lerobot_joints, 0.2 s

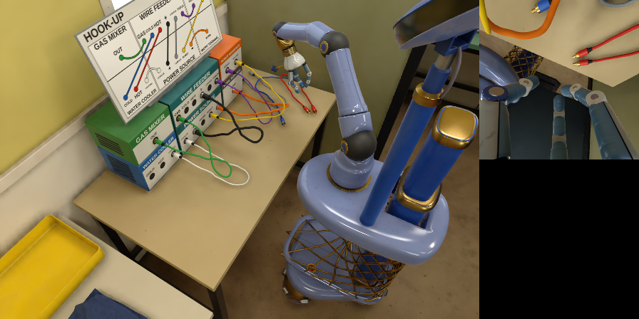R joints 45 45 16 69 -23 97 72, 395 -314 969, -51 8 -85, -15 -99 0, 28, tips 0 -43 147, 10 6 147, -10 6 147. Torso joints 501. Base. Camera -29 849 1911, 36 -53 -76, -85 -52 -4
{"j1.pos": 44.9, "j2.pos": 44.8, "j3.pos": 16.3, "j4.pos": 69.3, "j5.pos": -22.5, "j6.pos": 97.3, "j7.pos": 71.5, "grip.pos": 20, "thumb_x.pos": 0.0, "thumb_y.pos": -42.9, "thumb_z.pos": 146.9, "index_x.pos": 10.0, "index_y.pos": 6.2, "index_z.pos": 146.7, "middle_x.pos": -9.9, "middle_y.pos": 5.8, "middle_z.pos": 146.6, "t1.pos": 500.6, "forward.pos": 0.0, "left.pos": 0.0, "turn_left.pos": 0.0}

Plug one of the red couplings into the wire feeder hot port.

{"j1.pos": 51.2, "j2.pos": 49.5, "j3.pos": 14.8, "j4.pos": 63.2, "j5.pos": -16.9, "j6.pos": 99.3, "j7.pos": 81.6, "grip.pos": 20, "thumb_x.pos": 0.0, "thumb_y.pos": -43.1, "thumb_z.pos": 146.2, "index_x.pos": 9.3, "index_y.pos": 6.7, "index_z.pos": 146.7, "middle_x.pos": -10.1, "middle_y.pos": 5.9, "middle_z.pos": 146.8, "t1.pos": 500.3, "forward.pos": 0.0, "left.pos": -0.2, "turn_left.pos": 0.0}
